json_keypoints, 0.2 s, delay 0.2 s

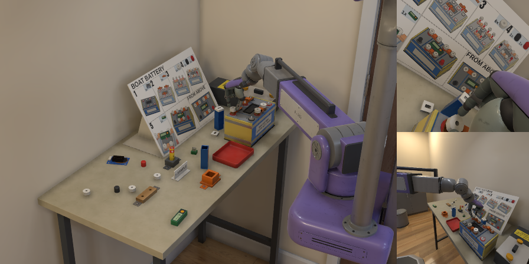R 569 -437 140, 0 -1 -100, 96 -27 0, 5, tips 15 29 122, 15 66 123, 7 33 70, -8 28 65, -17 31 56. Base. Camera -220 1504 1245, 37 -78 -50, -90 -44 0
{"arm": {"points": [569.0, -436.3, 260.5, 556.9, -434.0, 140.5, 581.2, -440.8, 140.5], "thumb": [14.7, 29.3, 122.0], "index": [15.5, 66.4, 122.5], "middle": [7.0, 32.8, 70.4], "ring": [-8.0, 28.5, 64.5], "little": [-17.0, 31.3, 56.2]}, "base": [0.0, 0.0, 0.000]}

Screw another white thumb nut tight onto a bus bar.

{"arm": {"points": [569.2, -438.2, 259.9, 556.4, -445.9, 139.9, 581.8, -430.0, 139.9], "thumb": [14.7, 26.2, 122.1], "index": [15.5, 68.4, 122.6], "middle": [7.0, 33.8, 74.9], "ring": [-7.8, 28.5, 67.5], "little": [-17.5, 31.3, 62.4]}, "base": [-0.1, 0.1, 0.000]}
